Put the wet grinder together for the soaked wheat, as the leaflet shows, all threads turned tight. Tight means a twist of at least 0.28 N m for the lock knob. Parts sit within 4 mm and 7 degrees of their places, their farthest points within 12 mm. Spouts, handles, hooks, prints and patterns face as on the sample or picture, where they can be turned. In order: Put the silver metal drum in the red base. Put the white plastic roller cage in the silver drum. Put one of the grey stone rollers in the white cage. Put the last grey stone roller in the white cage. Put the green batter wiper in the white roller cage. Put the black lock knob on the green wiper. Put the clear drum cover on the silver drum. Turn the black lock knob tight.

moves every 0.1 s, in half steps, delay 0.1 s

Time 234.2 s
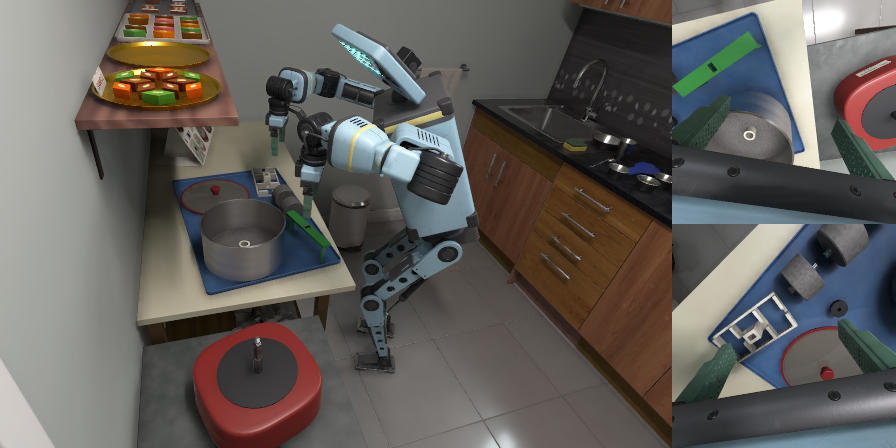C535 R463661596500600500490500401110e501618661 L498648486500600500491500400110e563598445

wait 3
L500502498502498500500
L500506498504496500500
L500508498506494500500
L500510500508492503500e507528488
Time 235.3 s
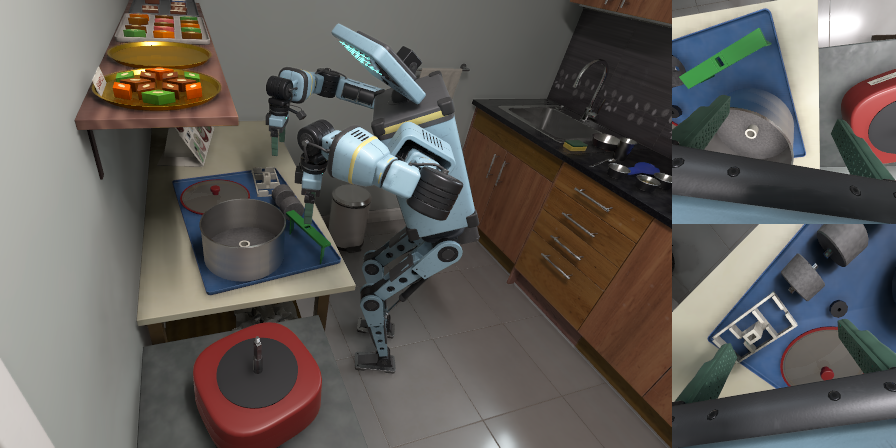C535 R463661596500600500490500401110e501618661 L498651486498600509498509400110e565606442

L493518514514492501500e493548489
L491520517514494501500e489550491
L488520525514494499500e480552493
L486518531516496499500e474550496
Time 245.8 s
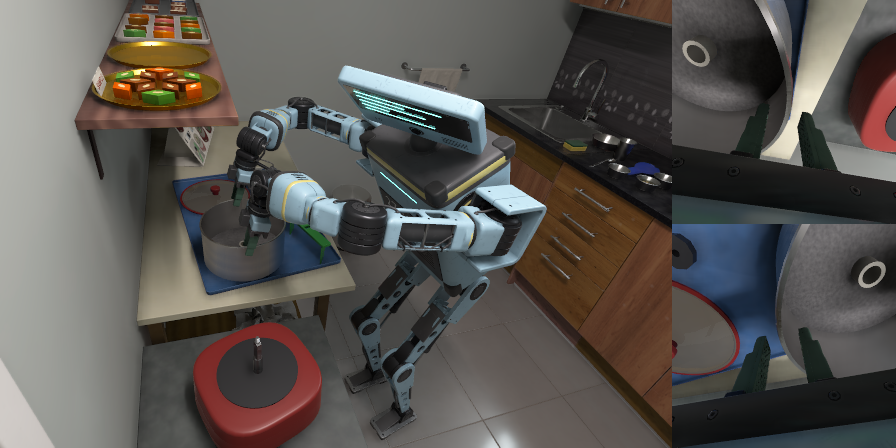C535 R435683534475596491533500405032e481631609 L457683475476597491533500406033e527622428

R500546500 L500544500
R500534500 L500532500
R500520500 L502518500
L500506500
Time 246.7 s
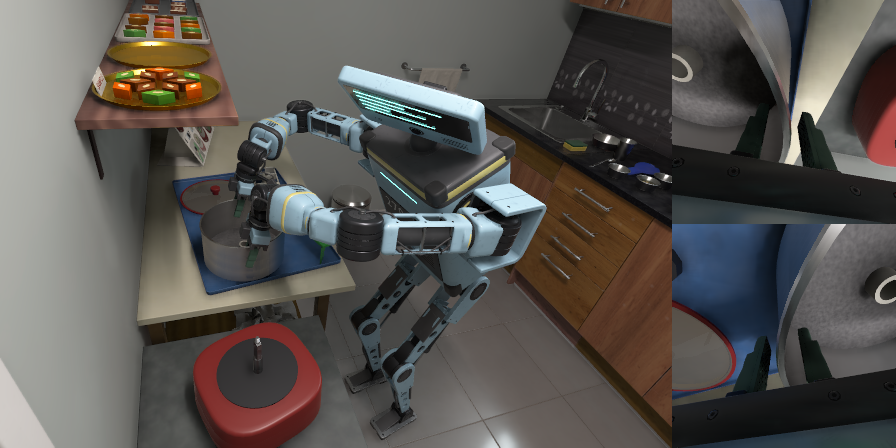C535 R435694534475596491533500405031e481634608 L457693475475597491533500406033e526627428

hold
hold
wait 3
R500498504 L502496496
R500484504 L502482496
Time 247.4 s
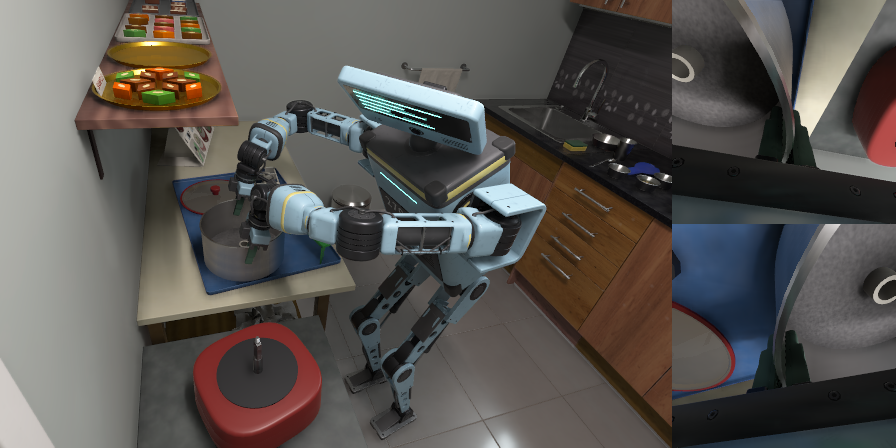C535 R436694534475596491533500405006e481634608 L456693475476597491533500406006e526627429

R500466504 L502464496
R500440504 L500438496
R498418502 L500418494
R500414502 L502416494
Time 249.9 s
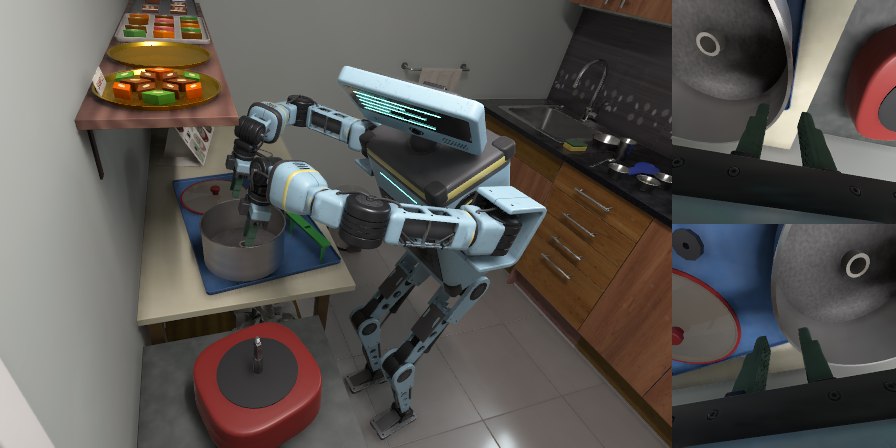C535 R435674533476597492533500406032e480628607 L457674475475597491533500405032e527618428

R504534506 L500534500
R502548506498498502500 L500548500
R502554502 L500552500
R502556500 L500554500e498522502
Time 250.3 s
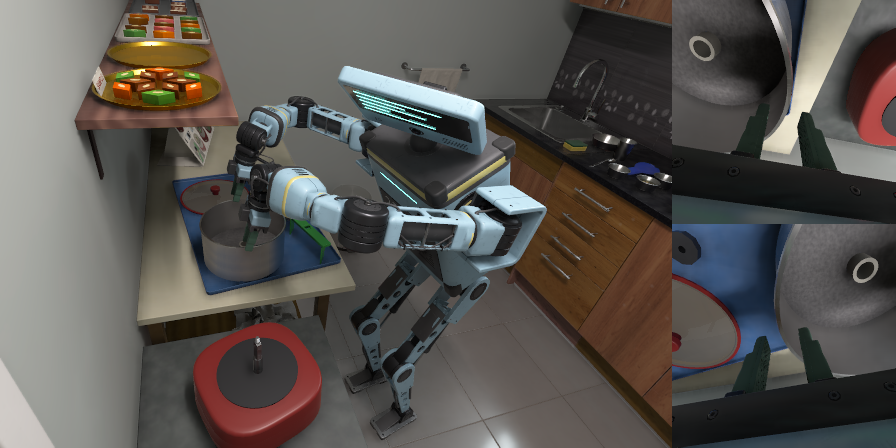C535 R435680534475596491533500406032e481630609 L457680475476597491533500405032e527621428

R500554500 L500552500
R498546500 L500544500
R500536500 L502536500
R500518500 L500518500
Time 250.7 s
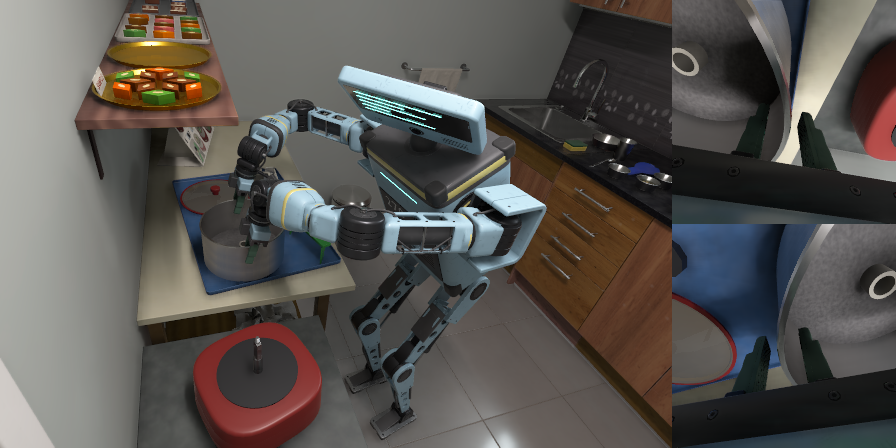C535 R435690534475596491534500406032e481634609 L457690474476597491533500406032e526627428

hold
hold
hold
R500500500500500500468 L500500500500500500468
hold
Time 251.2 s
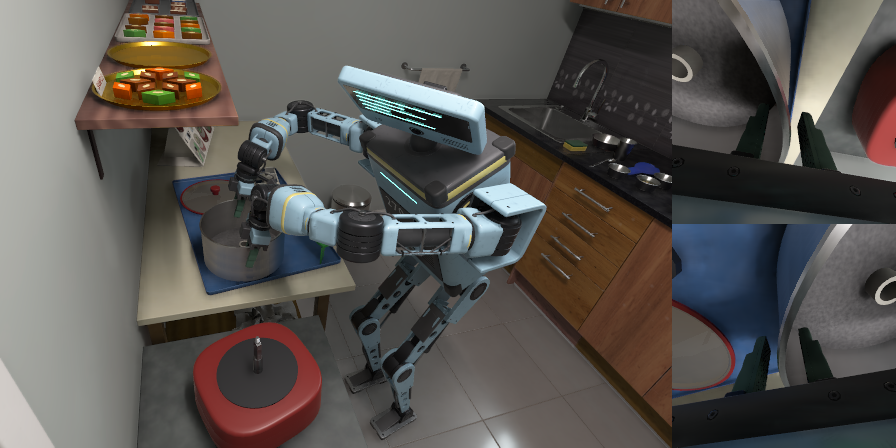C535 R435694534474596491534500406032e481634609 L457693474475597491533500406032e526628428

hold
hold
hold
hold
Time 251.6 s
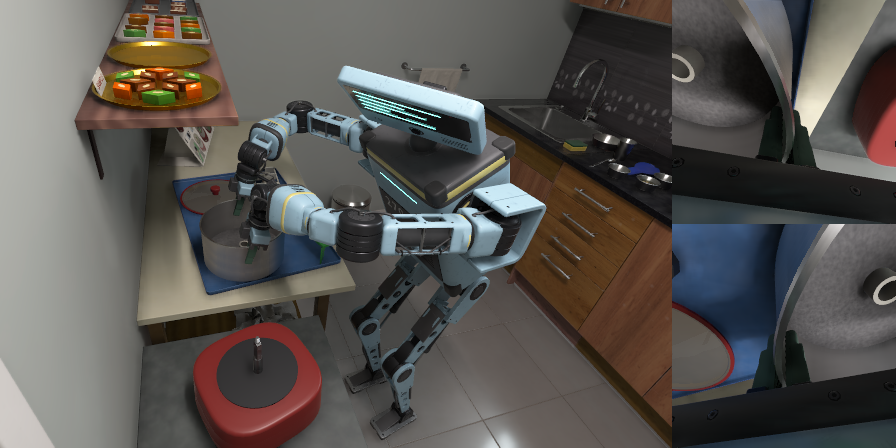C535 R436694534474596491533500406006e481634608 L456693475476597491533500406006e526628429

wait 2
R500490504 L502490496
R500474504 L502474496
R500452504 L500452496
R498426502 L500426494
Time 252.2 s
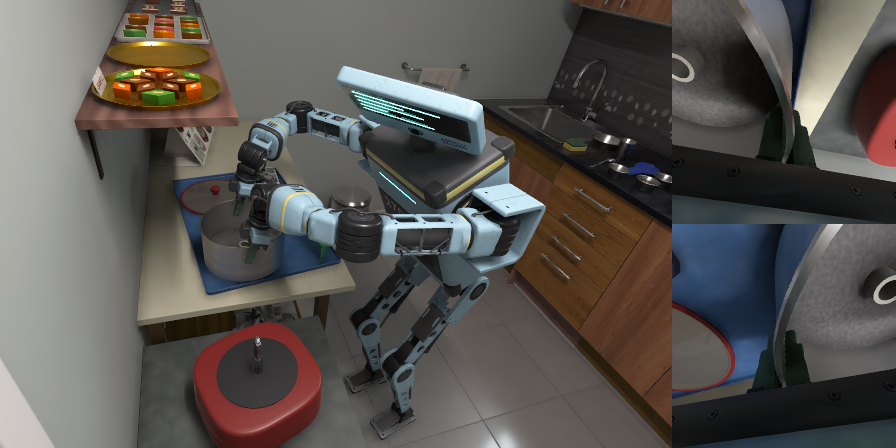C535 R436694534474596491533500405006e481634608 L457693475476597491533500406006e526628428

R500414502 L500414494e504452496
R500412502 L500412494e506448496
R500414496 L501414488
R505418486500500502500e491470487 L504418476
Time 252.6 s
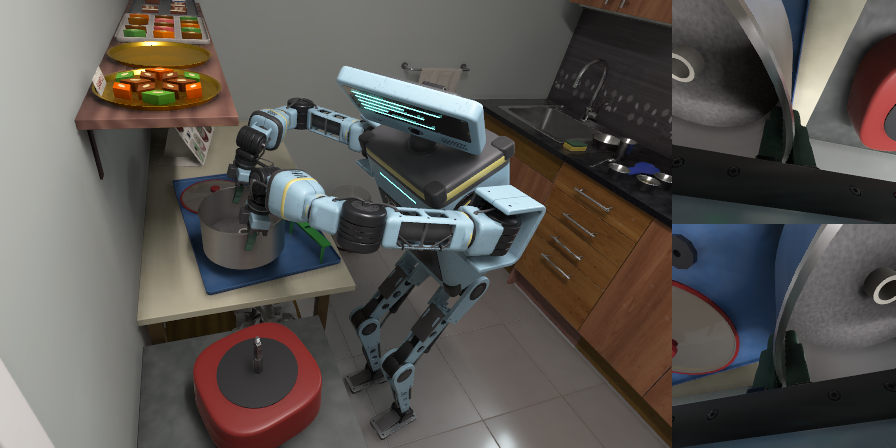C535 R436680534476597491533500405006e481631608 L457679475477597492533500406006e527620428

R512426467 L509426457
R520436445 L515436435498502504500
R523448427500502504500 L518448417498502504500
R526456422500502502500 L518456409498504502500e533474428
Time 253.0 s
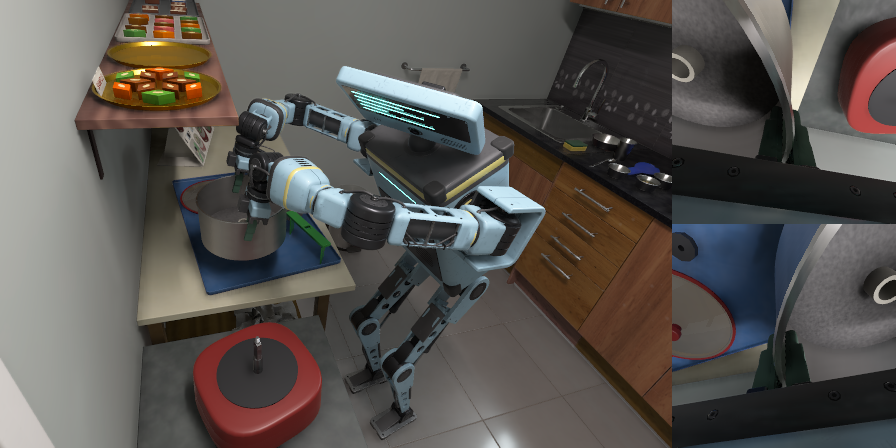C535 R437668527475596492532500405006e477626603 L458667468476597492532500405006e530614422

R528460420 L520458407e535478432
R528460420500500502500 L520458409498502502500e537480434
R528460420500502502500 L520460409498502502500
R528460422 L520460409498502502500
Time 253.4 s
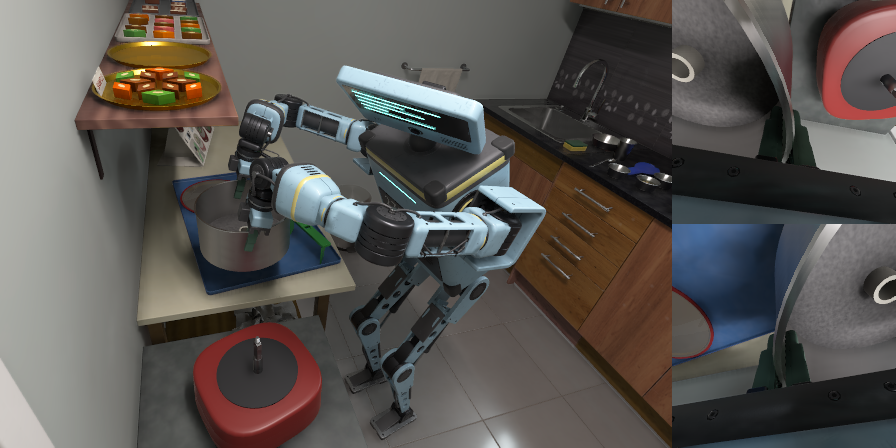C535 R443662509475596492529500404006e470622588 L462662450476597493530500405006e537611407

R530462420500500502500 L522460409498502502500
R530462420498500502500 L522460407498502502500e546482449
R530464420498500502500 L520462407498502502500
R530468420498500502500 L520466407498502502500
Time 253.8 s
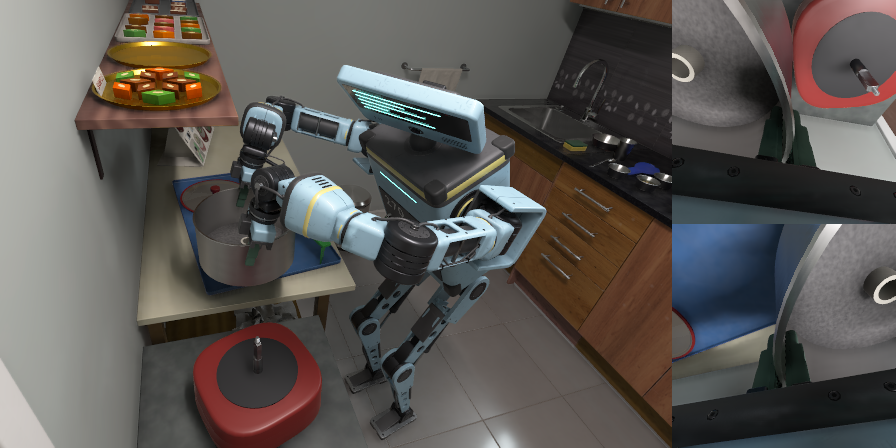C535 R448658492475597493527500404006e466619571 L466657432476597494527501404006e545610396

R530472420500500502500 L523472405498502502500
R530474420500500502500 L523474405498502502500
R530476420498500502500 L523476405e543494465
R530478420498500502500e514478419 L523478405496502502500e542496467
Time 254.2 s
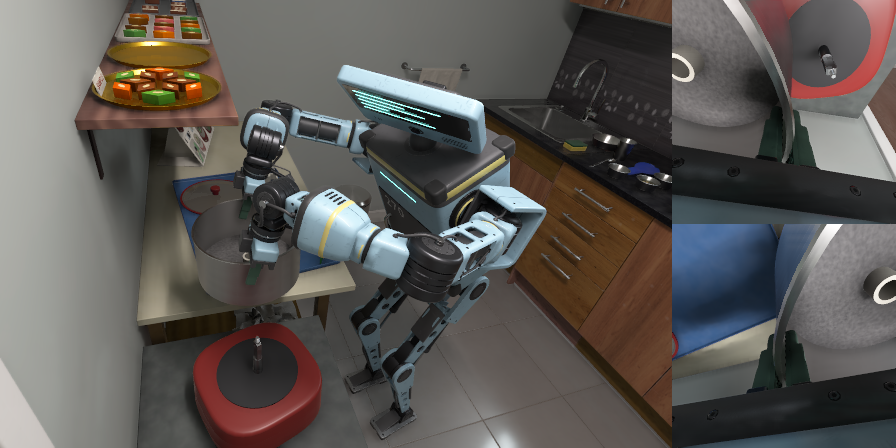C535 R454655474474596494524500403006e465616552 L470654414475597495525501403006e554611386

R530480418498500502500 L523480405e540496471
R530480418498500502500 L523478405496502502500
R532480418498500502500 L525480403
R532482420500500502500 L525482405498502500500
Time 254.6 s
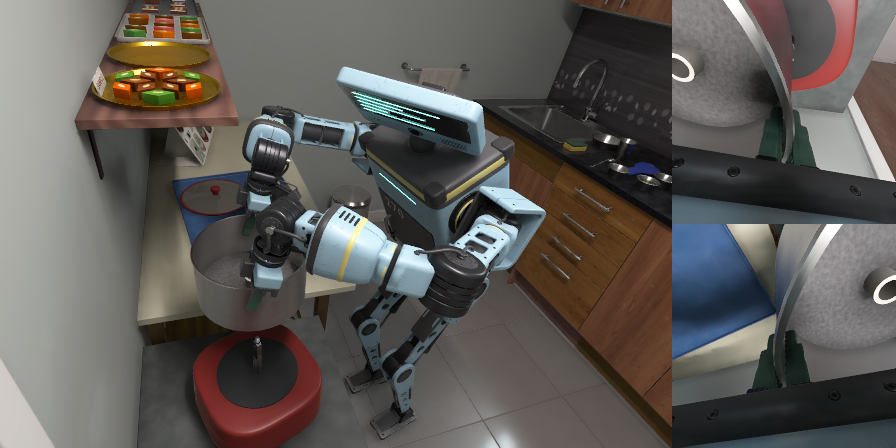C535 R459655455474596494522500402006e469614534 L474654396475597495522501402006e562612380

R530482422500500502500 L523482405
R530482422498500502500 L523480405496500502500
R527488434 L522486419496500502500
R519498453 L518498439e517498489
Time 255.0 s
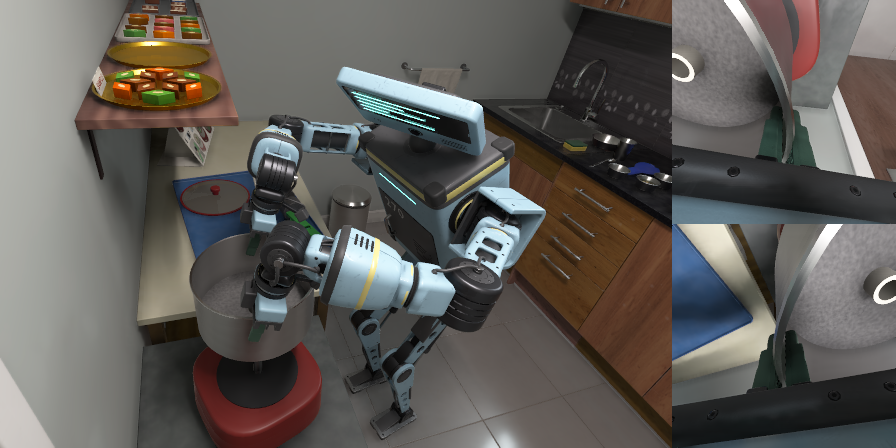C535 R464655439474597495519500402006e477614516 L478654379475597496520501402006e568615375

R512508477 L511508463
R506510496 L505510480
R504504506 L503504492
hold
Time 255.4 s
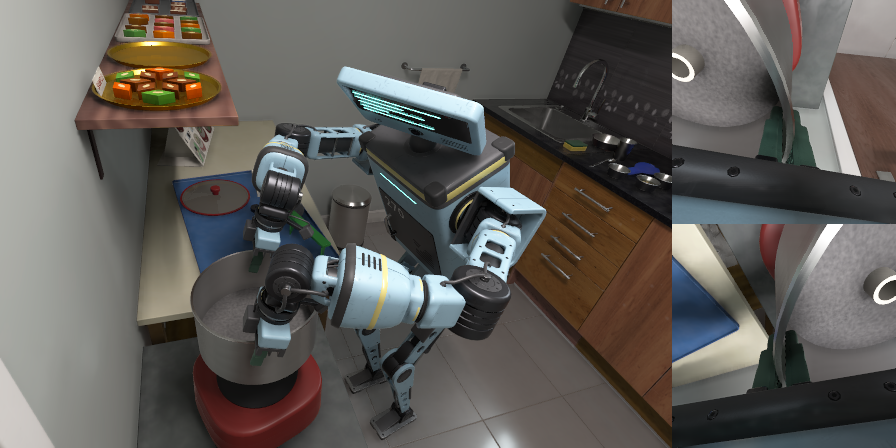C535 R467659429474596495518500402006e482616509 L480659369475597496519501402006e571617374

L505482492
hold
hold
R500490502498496502500 L501488488496498502500
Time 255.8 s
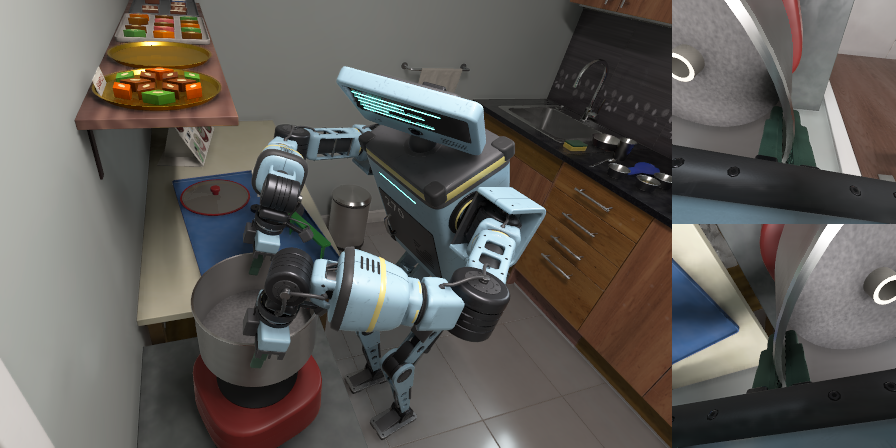C535 R467661430474596495518500402006e481617509 L480660370475597496519501402006e571617374

R500500500 L501496486
R500506502 L501504488496498502500
R502506506 L503506492
R503508508 L502508494
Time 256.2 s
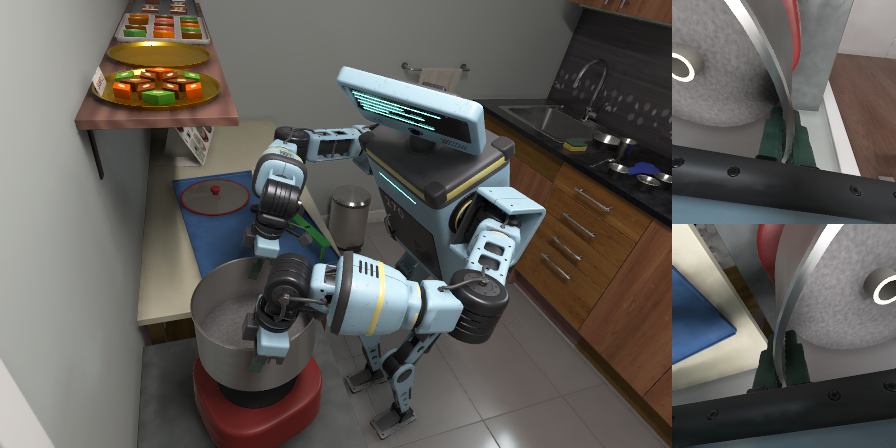C535 R467663429474596495518500402006e481618508 L480662369474597496519501402006e571619373

R504510506 L504510494
R502514506498496502500 L505512492
R502518506 L503518492
R504522506 L503522492
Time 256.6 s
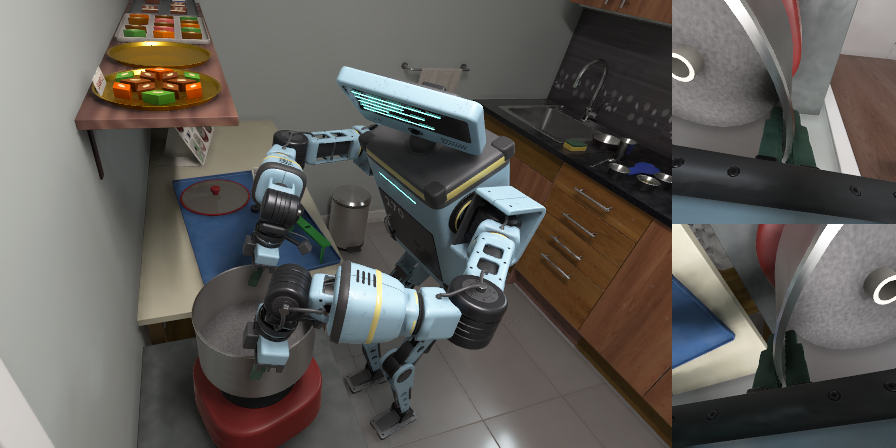C535 R467670429473596495519500402006e481621509 L480669369474596496519501402006e571622373

R504520504 L505522492e504504498
R504516504 L505516492
R502512506 L505512492
R502512506 L503512492
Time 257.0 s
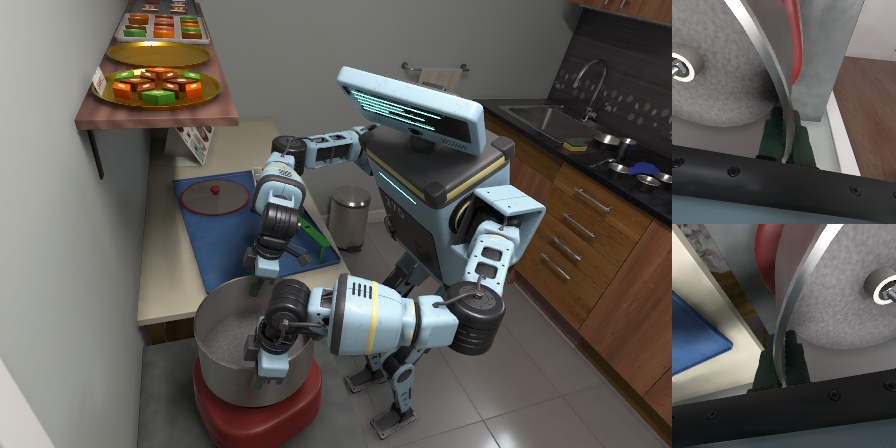C535 R467678429473596495518500402006e480626509 L480677369474596496519501402006e571625372

R504516504 L505516492
R504520504 L505518490
R504520504 L505520492
R504514504 L505516492
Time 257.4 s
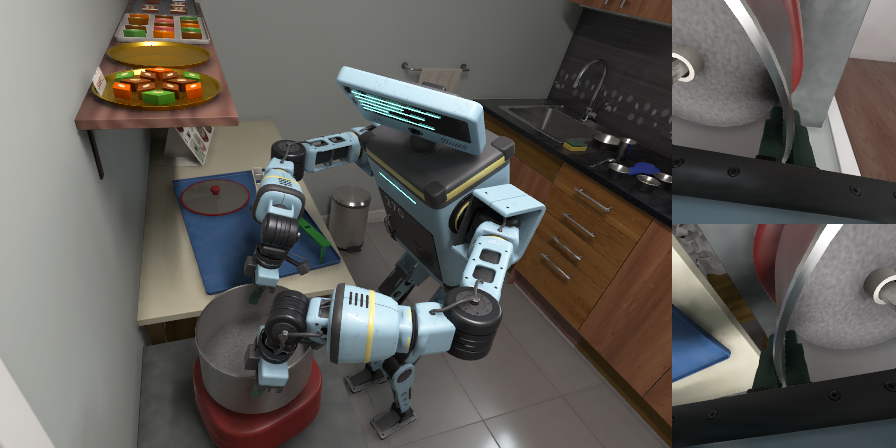C535 R467685429473596495519500402006e480629509 L480684369474596496519501402006e572628372

R504508504 L503508490496500500500
R504504504 L503504490
R504502504 L505502492
R504498504
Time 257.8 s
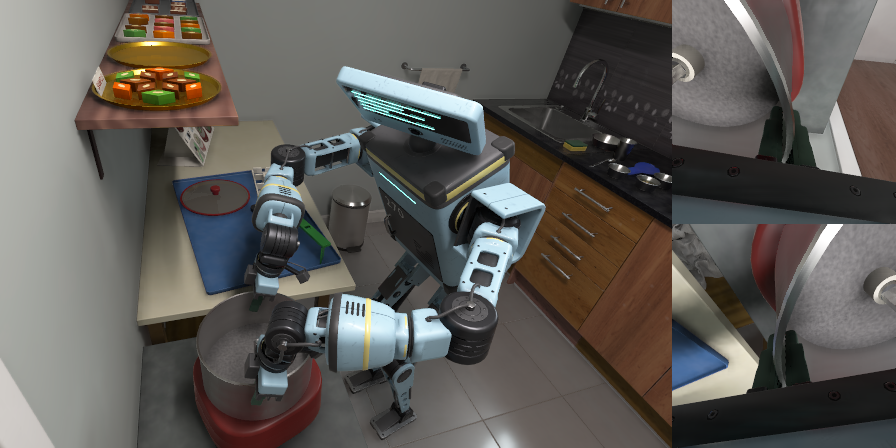C535 R467691429473596495518500402006e480632509 L479690369474596496519501402006e571631372

L505498490
hold
hold
R502498502498496502524 L505498490496498500524
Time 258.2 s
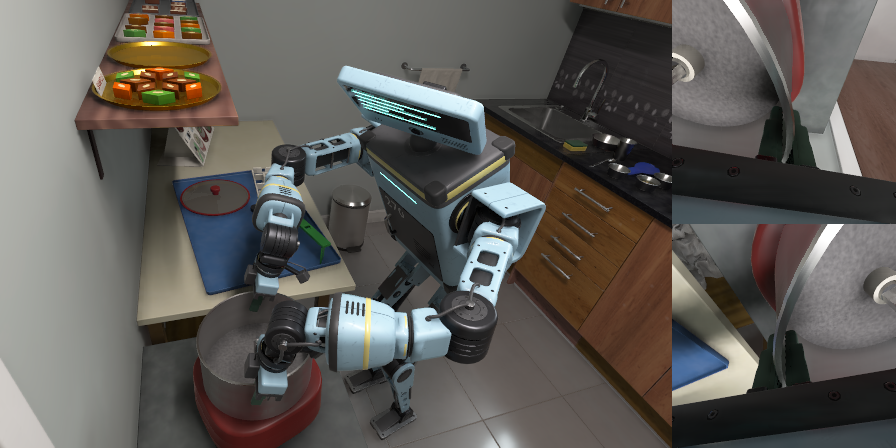C535 R467691429473596495518500402006e480632509 L479690369474596496519501402006e571631372

hold
hold
hold
hold
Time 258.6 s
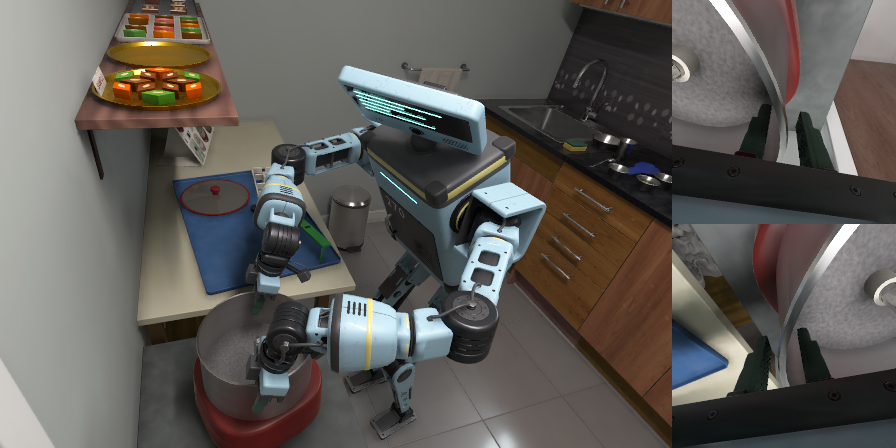C535 R467691430473596494519499402030e480632509 L480690368474596494520500402030e571631372

hold
R502496500 L500496500
R500480500 L500480500
R500458500 L500460500
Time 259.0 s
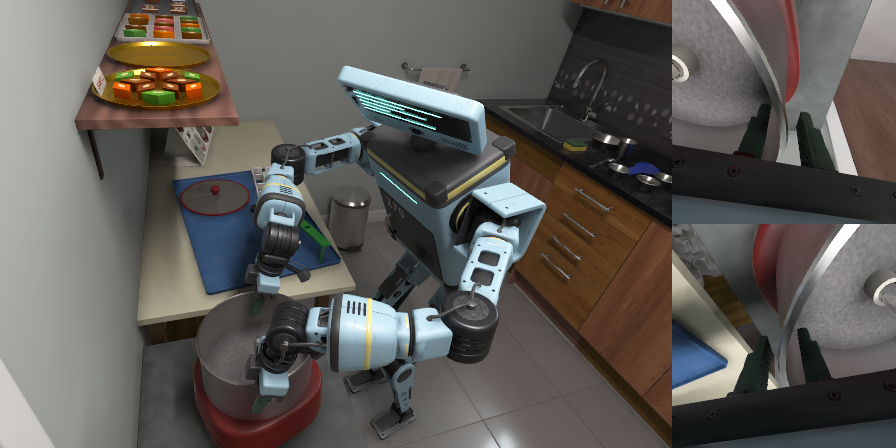C535 R467691430473596494520499402030e480632509 L480690368474596494520499402030e571631372

R500434500 L500436500e500466500
R500420502 L500424504e500458502
R495422516500498498500 L499420516500498500500
R488436535502494498516 L502432534500494500530
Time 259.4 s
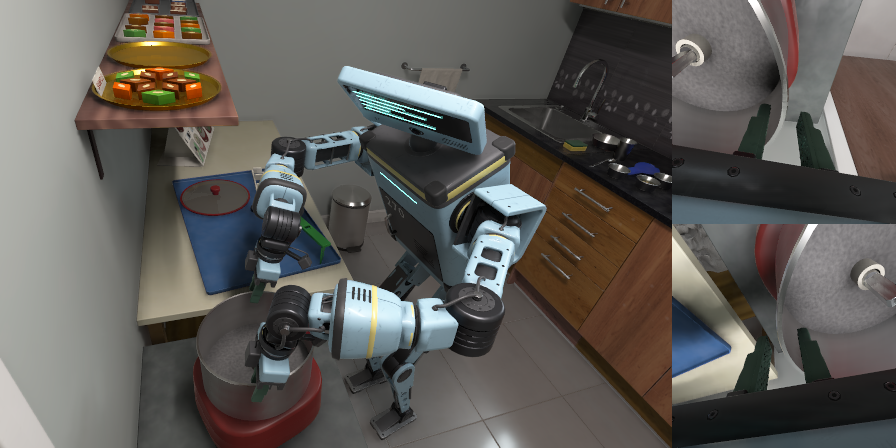C535 R467678430472596493520499402030e479626510 L480678368474596494520499402030e572625372

R474468562502488498500 L506456565500486500500
R466500586502484496500 L508480591500482500500
R461520600502482496500 L509496603500480500500
R461522600502482496500 L509498605500480500500e481480513
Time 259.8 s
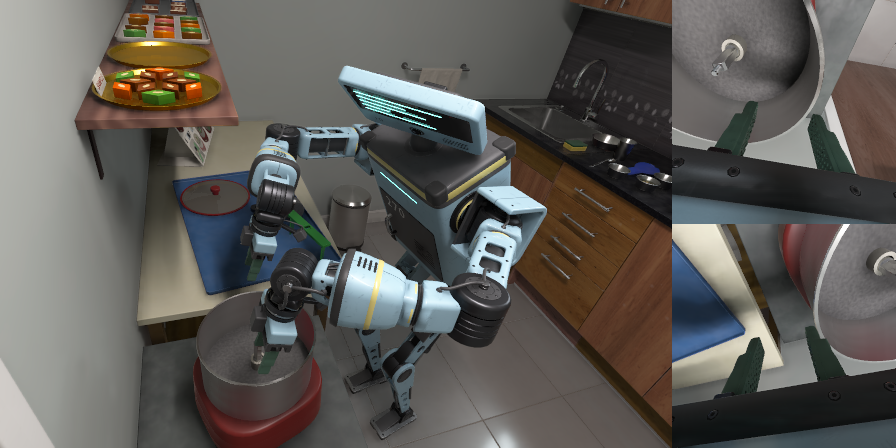C535 R463671442475596493528500404046e472622523 L481668381474596491528499404060e571620373

R463522600502482496500 L509498605502480500500
R465522598502482496500 L511498605502480498500
R466522590502482496500 L511498605502480498500
R468518580502484498500 L509496605500480500500
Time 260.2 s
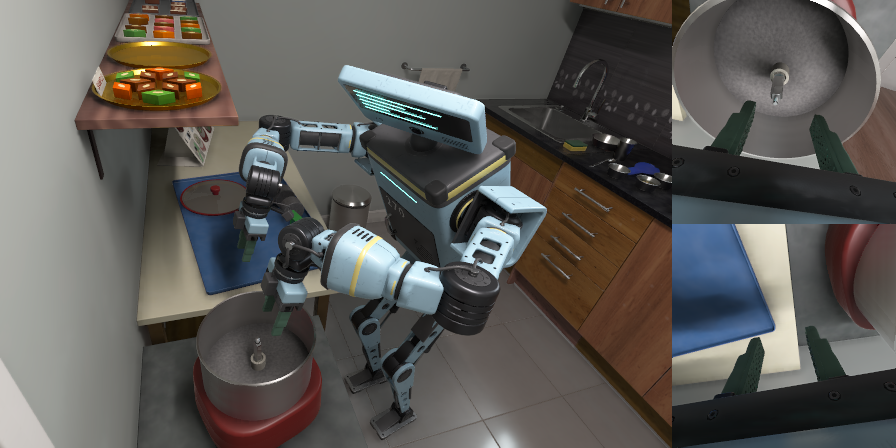C535 R455676463478597490541500409046e465625545 L484668403476596488542499409060e566617376

R478512561500490498500 L509498595500482500500e460482531
R487508539500494498500 L508500581502484500500
R493504520 L506500559502488500500
L503498538500492500500
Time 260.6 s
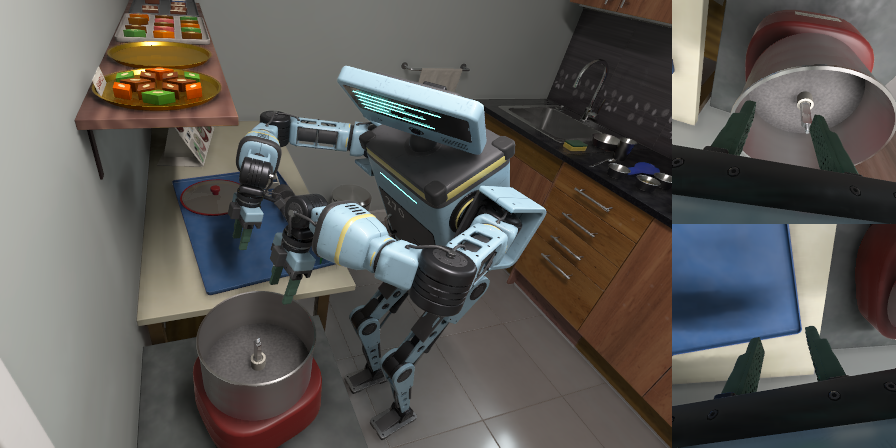C535 R450679477481597489548500413046e464628560 L486668423478596484554499416060e557614383

L501500520
hold
L500500500
hold
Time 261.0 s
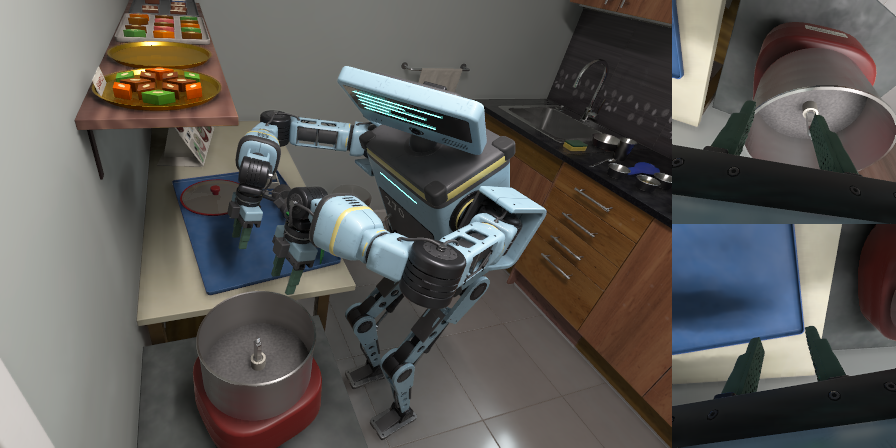C535 R449679478481598489549500413046e464628560 L486668429479596483557499418060e554613385

hold
B499497496
B498492488
B496485480
R498500506500500500500 B495480473
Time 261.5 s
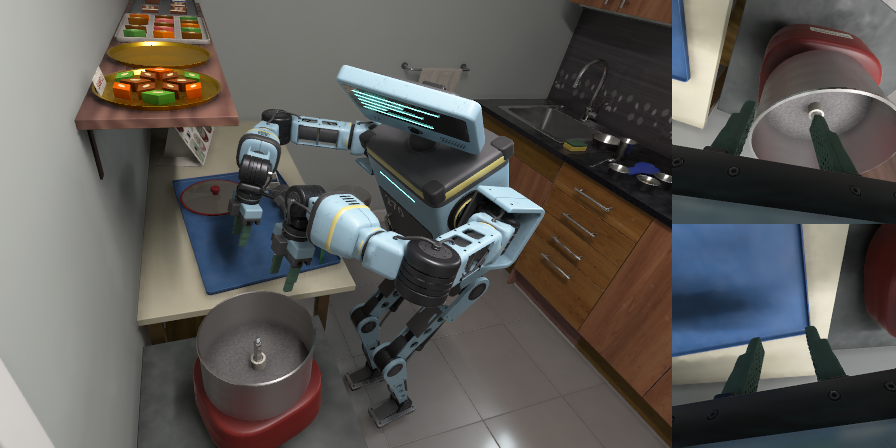C535 R448679483480598490547500412046e464628563 L484668432478596484555499417060e552613387

B494475466
B492471459
R500500500 B491468455
B490466452
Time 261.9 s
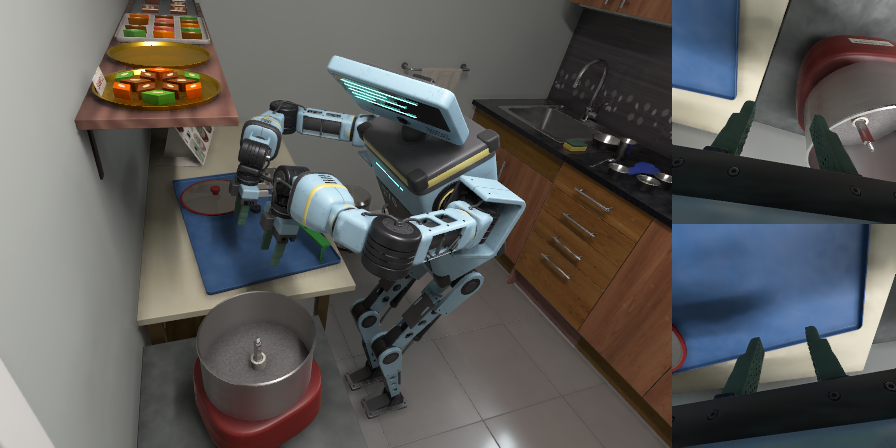C535 R444679505480598492539500408046e468628586 L475668452477596486547499412060e538613402

B490465451
B490465451
B491466452
B491467454
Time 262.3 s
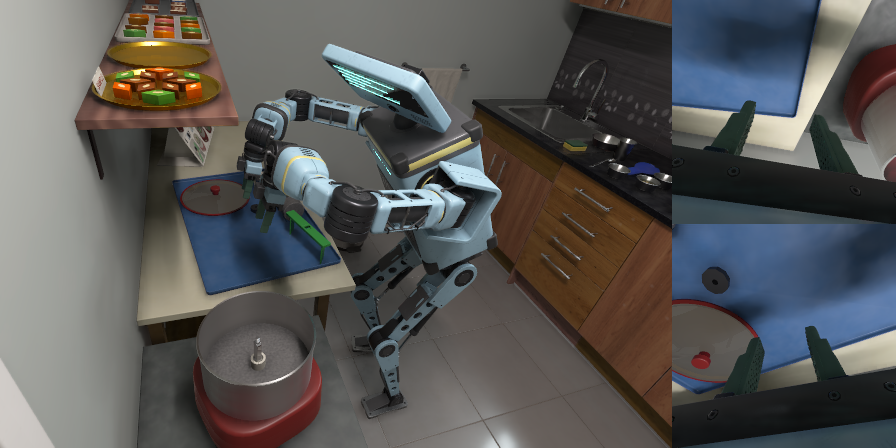C535 R442679547479598495523500403046e477628618 L464668490475596490532499405060e520613426

B492470459
B493474464
B494479470
B496484477
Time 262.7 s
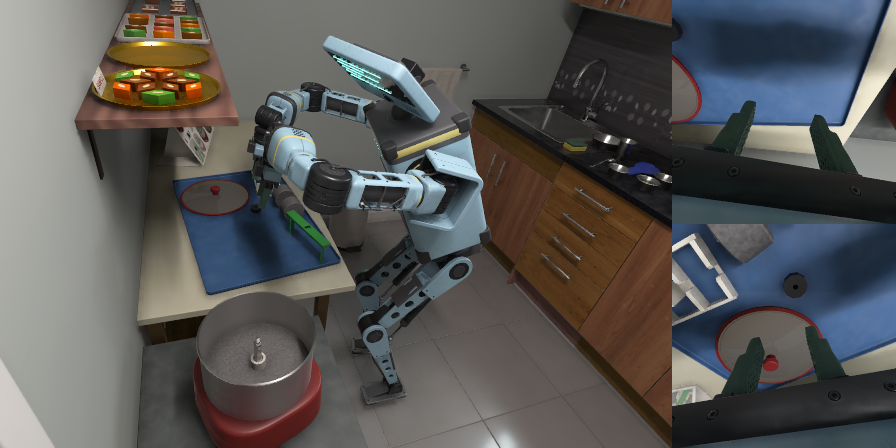C535 R444679575478598497512500401046e489628645 L460667515474596493522498402060e507613449

B498490486
B499495494
hold
hold
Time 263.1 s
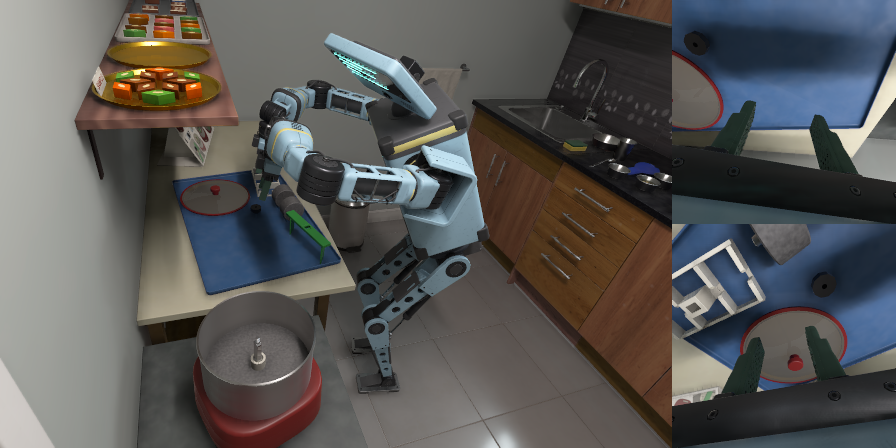C535 R446679587478598498508500400046e494628655 L459668526474596494517498402060e503613458

hold
hold
hold
R501504516500498500500 L509506517500496500500
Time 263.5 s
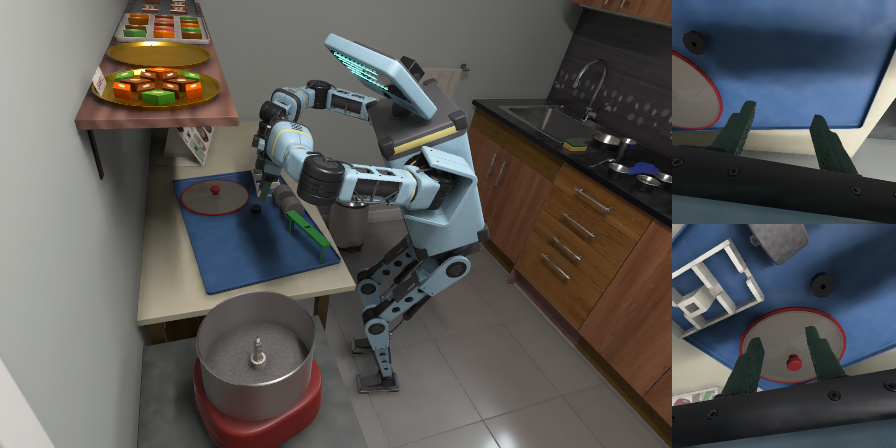C535 R446679586478598498508500400046e494628655 L459668526474596494517499402060e503613458

R502508534500494498500 L522510536500492500500
R502514558500490498500 L534516561500488500500
R503518572500488498500 L543522577502484500500
R504522584500486496500 L550526588502482500500e477504575
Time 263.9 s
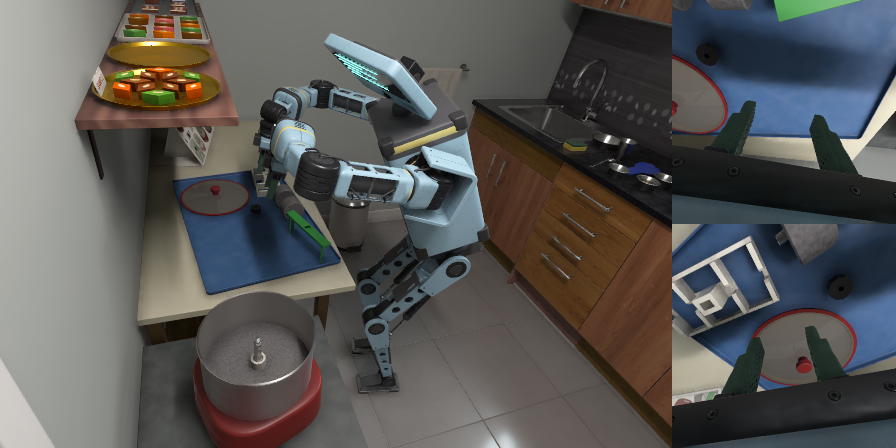C535 R447681595479598497513500401046e497629660 L464670535474596492524499403060e501614464

R504524590500484496500 L552528592502480498500e478504589
R503524594500482496500 L554528594500480498500e481508593
R502526586502484496500 L552528588500480500500e487510593
R500536562502490498500 L541536571502484500500
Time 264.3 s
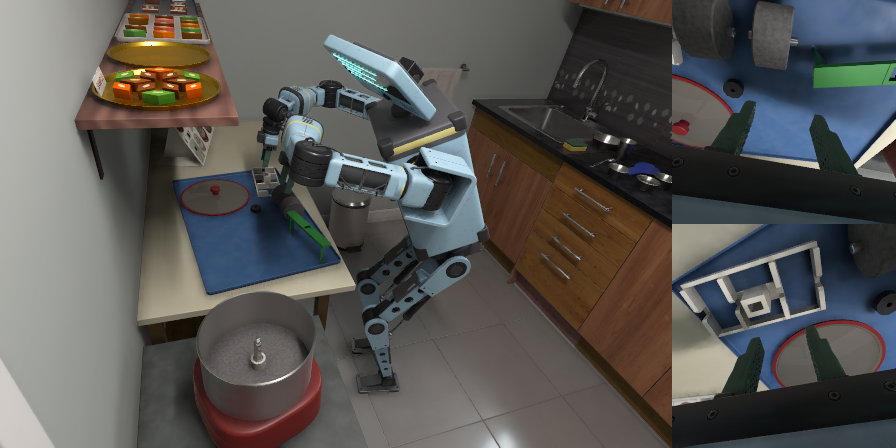C535 R448686614482598495525500403046e506632673 L475676555476596489538499408060e496615482

R502550532500494498500 L525550544502490500500
R501544512 L511550519
R500532502 L504538506
R500516500 L502522500
